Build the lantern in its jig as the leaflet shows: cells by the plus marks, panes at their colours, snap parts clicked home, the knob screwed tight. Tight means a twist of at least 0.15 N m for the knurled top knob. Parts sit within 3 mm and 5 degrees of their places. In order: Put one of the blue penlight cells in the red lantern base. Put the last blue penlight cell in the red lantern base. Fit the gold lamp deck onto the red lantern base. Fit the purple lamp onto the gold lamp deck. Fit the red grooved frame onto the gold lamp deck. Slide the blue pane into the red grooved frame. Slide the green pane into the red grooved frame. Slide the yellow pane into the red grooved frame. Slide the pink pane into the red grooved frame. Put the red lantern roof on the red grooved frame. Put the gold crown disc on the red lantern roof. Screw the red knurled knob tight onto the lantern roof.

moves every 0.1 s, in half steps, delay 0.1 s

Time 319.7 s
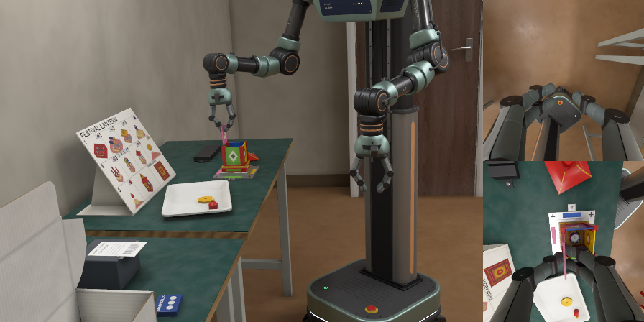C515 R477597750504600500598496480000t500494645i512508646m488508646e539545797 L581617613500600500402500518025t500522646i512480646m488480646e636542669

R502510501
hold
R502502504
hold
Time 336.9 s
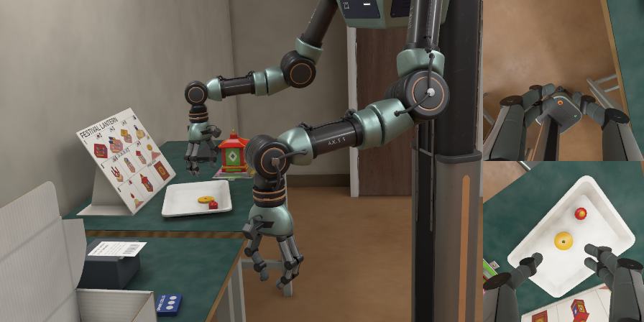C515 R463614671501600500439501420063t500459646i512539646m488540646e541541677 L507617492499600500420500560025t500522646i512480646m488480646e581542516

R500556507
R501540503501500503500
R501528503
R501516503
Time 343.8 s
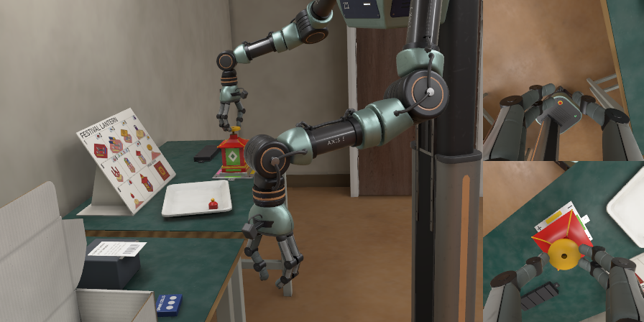C515 R486595748501600500433501426043t500470645i512531647m488530646e559512731 L507617492500600500420500560025t500522646i512480646m488480646e581542516

R503510499
R503508499
R503508499
R503508499
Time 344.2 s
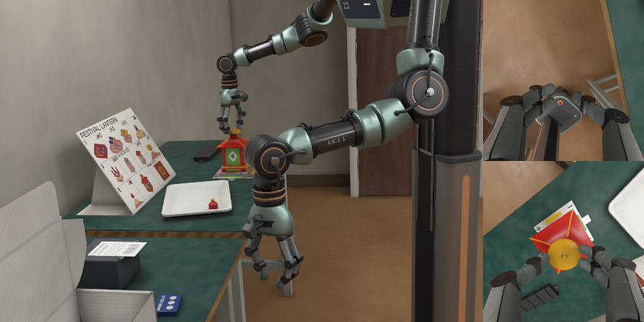C515 R486598748501600500433501426043t500470645i512531647m488530646e559514729 L507617492499600500420500560025t500522646i512480646m488480646e581542516

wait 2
Rt500510498i500491498
Rt500505499i500496499m500496499
Rt500499500i500501500m500501500
Rt500499500i500502500m500502500
Rt500497500i500503500m500503500
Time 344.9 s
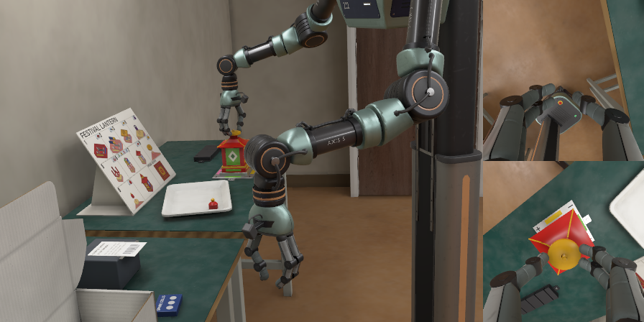C515 R486599748501600500433501426046t500469645i512532647m488531646e558515729 L507617492500600500420500560025t500522646i512480646m488480646e581542516

Rt500496500i500504500m500504500
Rt500493500i500506500m500506500
Ri500504500
hold
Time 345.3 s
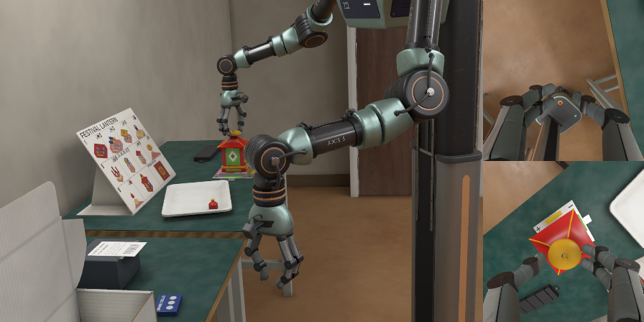C515 R486599748501600500433501426056t500463645i512537647m488536646e558514729 L507617492499600500420500560025t500522646i512480646m488480646e581542516

hold
hold
R502488497
R502470497t500501500i500499500m500499500
R501462491500498500500t500505500i500495500m500495500
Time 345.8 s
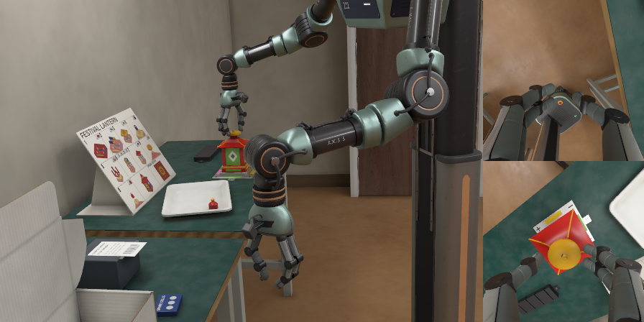C515 R486598748501600500433501426059t500461645i512538647m488538646e559514729 L507617492500600500420500560025t500522646i512480646m488480646e581542516

R500464483500496500500
R497476459500490500500t500505500i500495500m500495500
R490488430500482500500t500505500i500495500m500495500
R487504403499476502500t500502500i500499500m500499500
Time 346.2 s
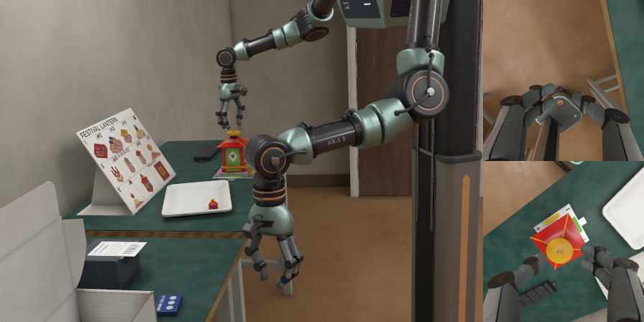C515 R485592744501600500436501423051t500466645i512533647m488533646e560510732 L507617492499600500420500560025t500522646i512480646m488480646e581542516

R484512387499474502500t500506499i500496499m500496499
R481520377500472500500t500502500i500498500m500498500
R481524380500470500500t500506499i500495499m500495499
R481530377500470500500t500502500i500499500m500499500
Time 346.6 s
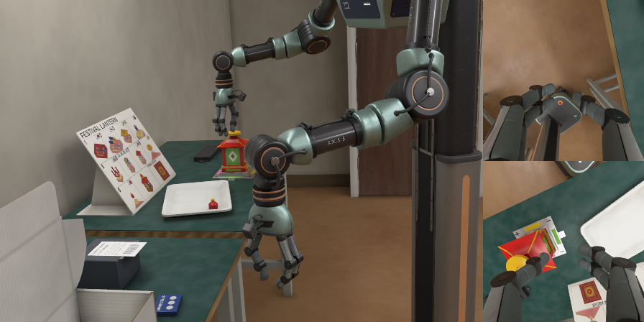C515 R481595721500600500452500413042t500471645i512530646m488530646e559522723 L507617492499600500420500560025t500522646i512480646m488480646e581542516

R482532383500470500500t500499500
R483534381499470502500m500501501
R484536382499470502500
R484540387502472501500
